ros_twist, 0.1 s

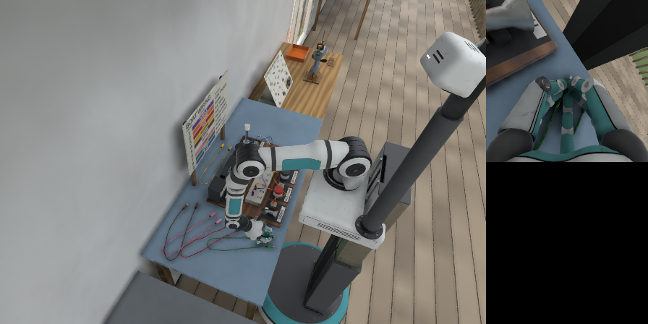R 276 90 821, -65 -31 -69, -21 95 -22, 12, tips 0 -13 146, 12 -4 147, 8 11 147, -8 13 146, -14 -6 146. Base. Camera 178 816 2196, 22 -62 -76, -93 -38 4

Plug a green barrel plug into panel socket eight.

twist: {linear: {x: 0.003, y: 0.004, z: 0.002}, angular: {x: 0.00, y: 0.00, z: 0.00}}
gripper: {position: 0.000}
thumb: {thumb_x: 0.000, thumb_y: 0.000, thumb_z: 0.000}
index: {index_x: -0.013, index_y: 0.004, index_z: -0.007}
middle: {middle_x: -0.004, middle_y: -0.010, middle_z: -0.006}
ring: {ring_x: 0.009, ring_y: -0.014, ring_z: -0.007}
little: {little_x: 0.015, little_y: 0.007, little_z: -0.007}
cmd_vel: {linear: {x: 0.000, y: 0.000}, angular: {z: 0.00}}
